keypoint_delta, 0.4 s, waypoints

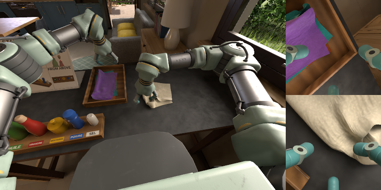R 2 432 373, -8 97 24, 33 26 -91, 65, tips 0 -40 147, 35 20 146, -35 20 146. L -213 329 588, -6 88 47, -13 -47 87, 81, tips 0 49 147, 42 -24 146, -42 -24 147. Base. Head -10 48. Camera 478, 0 75 66, 100 0 0

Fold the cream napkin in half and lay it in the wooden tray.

R534466479497502499482500485t500500500i501500500m500500500 L660517479530514492507503474t500500500i500500500m500500500 B500500500 E500500
